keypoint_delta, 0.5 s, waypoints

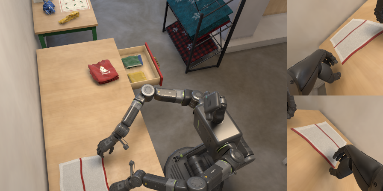R -147 1531 724, -6 100 -3, -88 -6 -47, 32, tips 15 23 124, 21 71 125, 4 70 125, -13 71 122, -27 73 109. L -64 1531 492, -6 100 -2, 98 6 20, 32, tips 15 -23 124, 21 -70 125, 4 -71 125, -13 -72 122, -28 -73 109. Base. Camera 2383, 5 78 62, 100 -6 0

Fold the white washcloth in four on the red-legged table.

R453532507527493513535507518t500500500i500500501m500501500r500500500l500500500 L439532506532493508532508508t500500500i500500500m500500500r500500500l500499500 B500500500
